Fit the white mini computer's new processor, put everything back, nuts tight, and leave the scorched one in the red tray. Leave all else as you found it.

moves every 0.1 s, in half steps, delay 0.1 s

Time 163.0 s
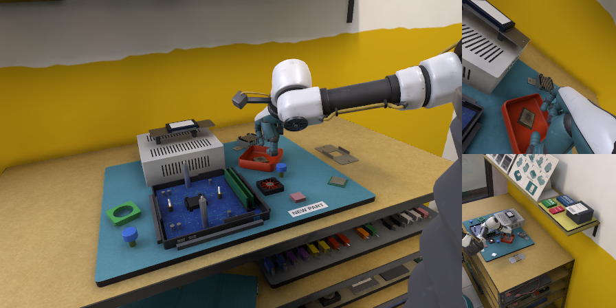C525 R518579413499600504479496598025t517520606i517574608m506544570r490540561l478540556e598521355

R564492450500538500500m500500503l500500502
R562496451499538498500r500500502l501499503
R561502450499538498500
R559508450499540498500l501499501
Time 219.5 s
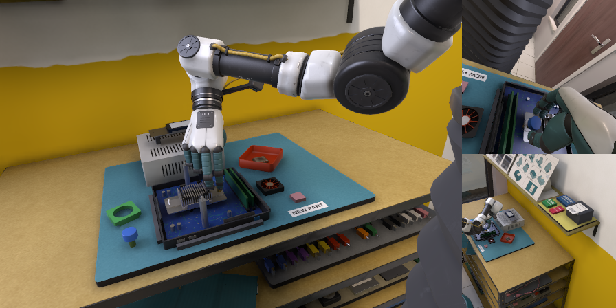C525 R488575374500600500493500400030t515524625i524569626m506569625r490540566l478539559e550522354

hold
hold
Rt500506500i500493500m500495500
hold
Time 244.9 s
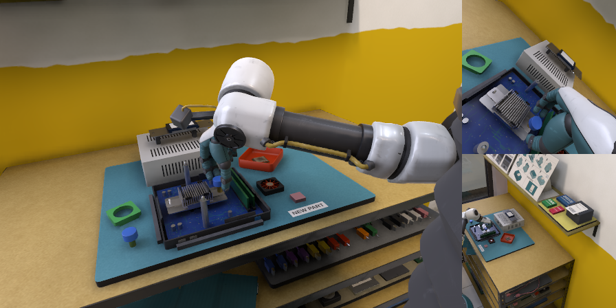C525 R489575374501600500443501582037t515519625i524571626m506571626r490540566l479539560e573541321

R499496498500388500500
R499498498500390500500i500501500
R498498497498394501500
R497486495498420501500
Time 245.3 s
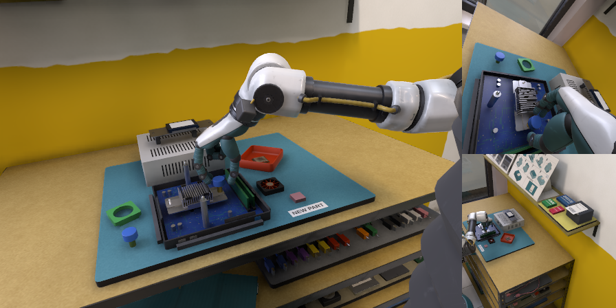C525 R489575375501600501402500519033t515522625i523569625m506571626r490540566l479539560e587533342

R494464494498456501500i501504501
R485460486500478500500
R472468475500478500500i500501500
R460482465500470500500i500499500
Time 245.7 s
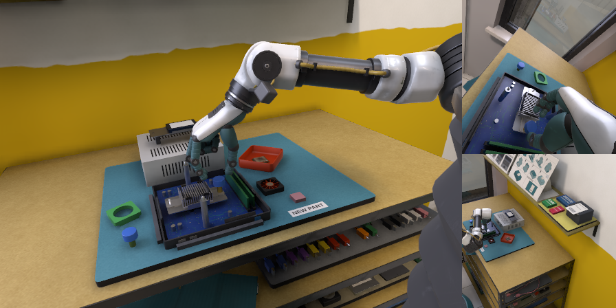C525 R487570373500600501401500487035t515522625i524572626m506571626r490540566l479539560e587525354

R455490461499464498500
R452494460500462500500
R452498460500462500500
R451500459500462500500
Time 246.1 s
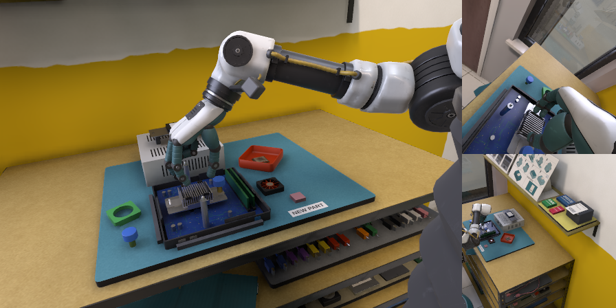C525 R478568366500600501407500464034t515522625i524571626m506571626r490540566l479539560e575530349

R451502459500462500500
R451502459500462500500
R454504459500464500500
R451504459500462500500
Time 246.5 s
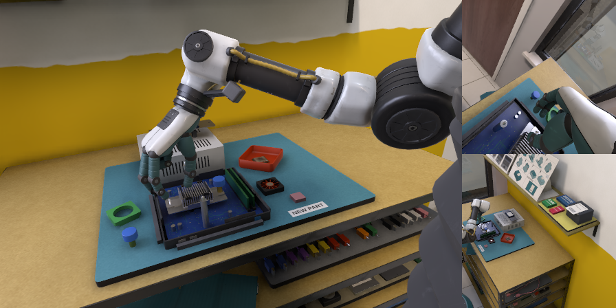C525 R468569358500600500420500441034t515522625i524571626m506571626r490540566l479539560e559532342

R454504459500462500500
R454504459500462500500
R454506459500462500500
R454508459500462500500
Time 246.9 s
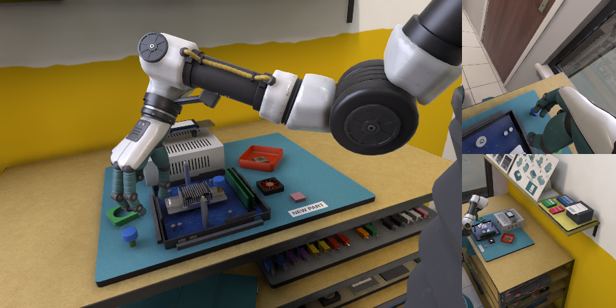C525 R459571350500600500438500422034t515522625i524571626m506571626r490540566l479539560e543530336

R454508459500464500500
R465506467500472500500
R483500482
hold
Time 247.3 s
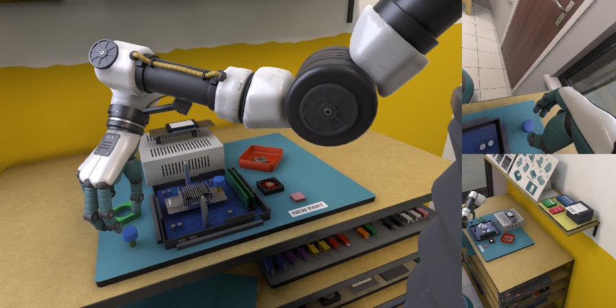C525 R450573343500600500457500410034t515522625i524571626m506571626r490540566l479539560e528524330

hold
hold
hold
R501500497
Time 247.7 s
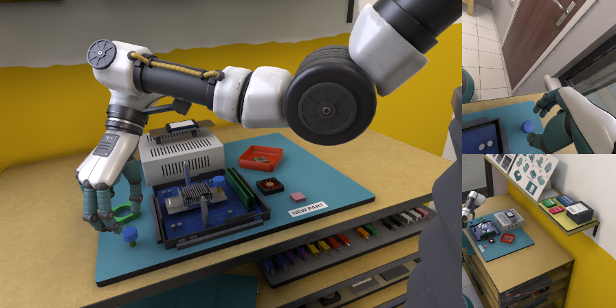C525 R451573344500600500457500410034t515522625i524571626m506571626r490540566l479539560e527524330

R501510497
R502520499
R502526499
R502526499
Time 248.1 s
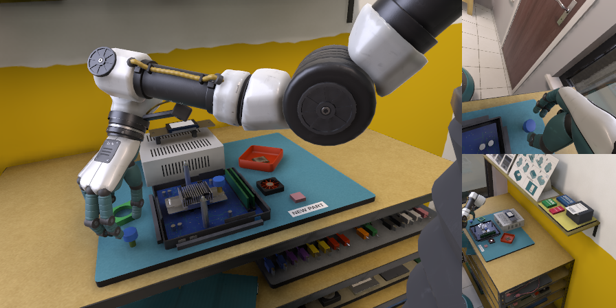C525 R450576344500600500457500410034t515522625i524571626m506571626r490540566l479539560e527524330

R503522496
R503516496
R501508497
hold
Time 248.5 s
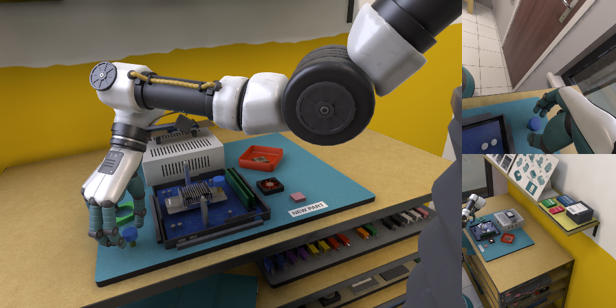C525 R451581343500600500457500410034t515522625i524571626m506571626r490540566l479539560e527524330

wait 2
Rt500507500i500494500m500494500
hold
Rt500506500i500493500m500494500
Rt500506500i500493500m500494500
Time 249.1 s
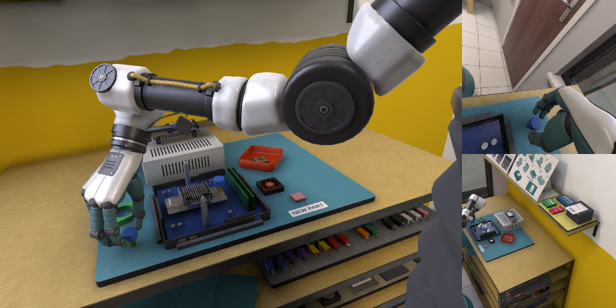C525 R450581344500600500457500410025t515527625i524567626m506567626r490540566l479539560e527523330

Rt500505500i500493500m500494500
Rt500500499i499499499m500494499
Rt501508497i499496498m500498498
Rt502515496i499494498m500497498r500500498l500500498
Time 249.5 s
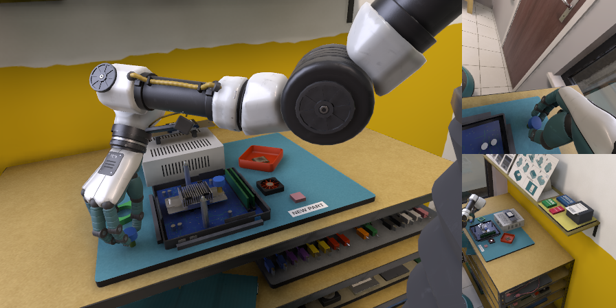C525 R450581344500600500457500410019t514528625i524562626m506562626r490540566l479539560e527523330

Rt502517496i499493498m500496498r500500497
Rt501515496i498492498r500500497l501500497
Rm500494497r500500497
Ri498491497r500500497l501500498
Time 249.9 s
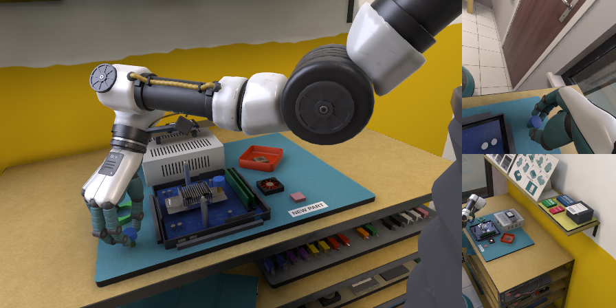C525 R450581344500600500457500410017t515530625i524563626m506562625r490540563l479539557e527523330

Rr500500497l500500498
hold
Rm499495498r500500497l500500498
hold
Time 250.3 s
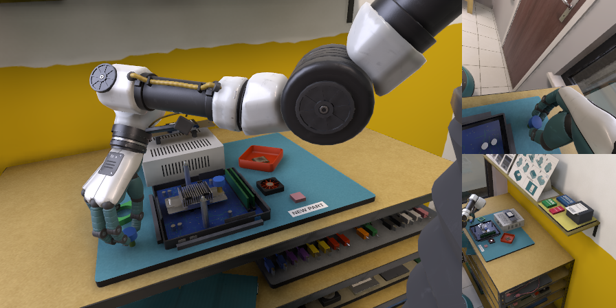C525 R450581344500600500457500410017t515530625i524563626m507562625r490540560l479540555e527523330

R503492496r500501498l500501498
R504484500500498500500
R511470512500492500500t502515496l500501498
R518458529500486500500m500494498r499501499
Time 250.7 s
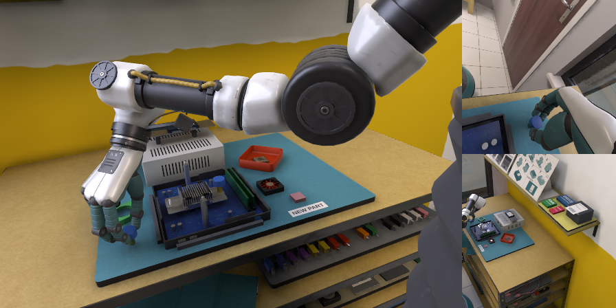C525 R451579344500600500457500410017t514530625i524563626m506562625r491541557l479540552e527524330

R529452548501478502500l500501499
R537456562500472500500t502516495i499491497r499501499
R542456570500468500500
R544458569500468500500
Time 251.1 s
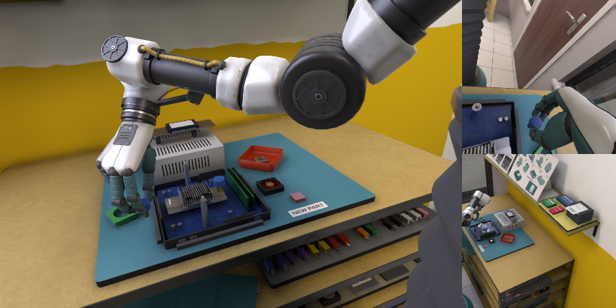C525 R457571354500600500472500404017t514530624i524562626m506562625r490541556l478542551e528521337

R537480557500474500500r500502499
R527502540501480497500
R516516521
R507516505502496499500
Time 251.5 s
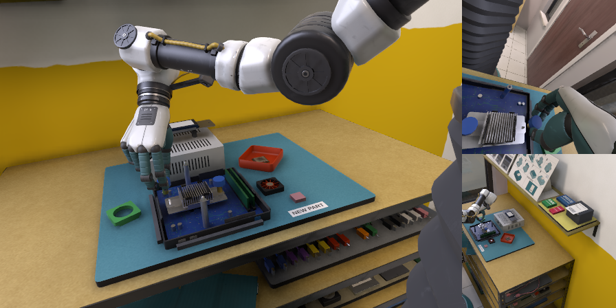C525 R463569365500600500489500401017t514530624i524563626m506562625r490543556l478542551e526515344

hold
hold
hold
R501498497
hold
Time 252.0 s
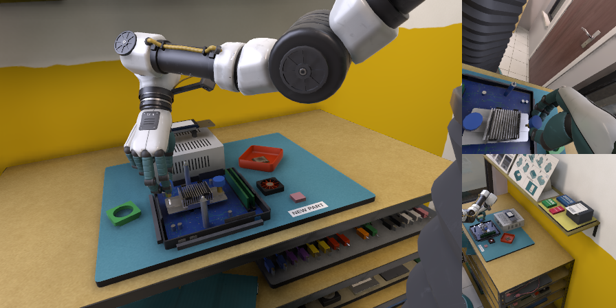C525 R464571366500600500490500401017t514530624i524563626m506562625r490543556l478542551e526515344

R501496497500492500500
R503496496500480500500
R503496496500470500500
R501498497500468500500
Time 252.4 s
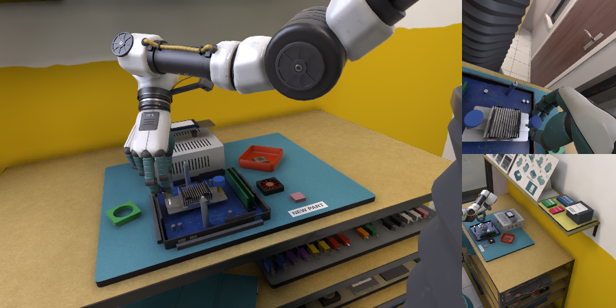C525 R464571366500600500496500400017t514530624i524563626m506562625r490543556l478542551e524513344

R501496497500466500500
R501496497500466500500
R503498498500474500500
R503502496500486500500
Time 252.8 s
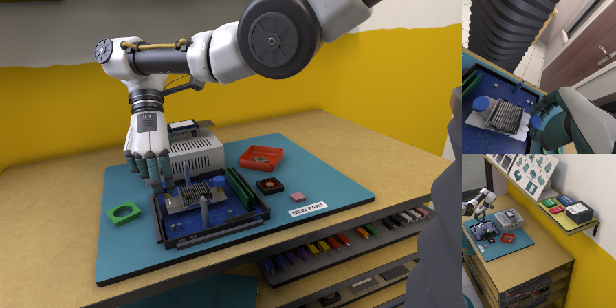C525 R463572366500600500518500402017t514530624i524563626m506562625r490543556l478542551e515505342

R504506495
R503506496
R505506497
hold
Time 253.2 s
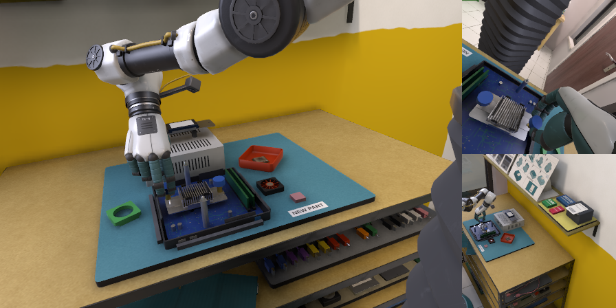C525 R463573366500600500525500403017t514530624i524562625m506562625r490543556l478542551e511499342

hold
hold
R505500497
R505496497
